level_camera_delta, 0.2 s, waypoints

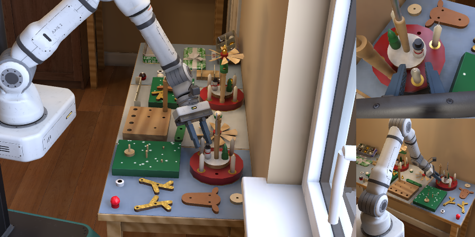R 95 983 1521, 34 69 -64, -89 0 -46, 30. Camera 1052, 1 51 86, 100 -2 0

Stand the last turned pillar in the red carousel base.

R497494505501499500500
